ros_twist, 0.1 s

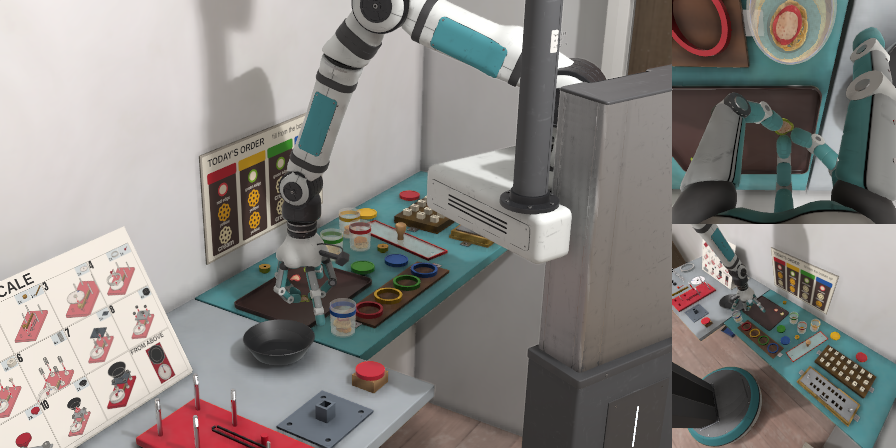R 473 287 43, 0 0 -100, 50 87 0, 17, tips 0 -16 132, 102 -33 138, 9 13 133, -9 13 133, -101 -33 138. Base. Camera -1065 1154 971, 78 -48 -40, -53 -85 -1

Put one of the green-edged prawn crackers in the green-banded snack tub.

twist: {linear: {x: 0.130, y: -0.121, z: 0.132}, angular: {x: 0.00, y: -0.01, z: 0.24}}
gripper: {position: 0.013}
thumb: {thumb_x: 0.000, thumb_y: 0.000, thumb_z: 0.000}
index: {index_x: 0.000, index_y: 0.000, index_z: 0.000}
middle: {middle_x: 0.000, middle_y: 0.000, middle_z: 0.000}
ring: {ring_x: 0.000, ring_y: 0.000, ring_z: 0.000}
little: {little_x: 0.000, little_y: 0.000, little_z: 0.000}
cmd_vel: {linear: {x: 0.000, y: 0.000}, angular: {z: 0.00}}
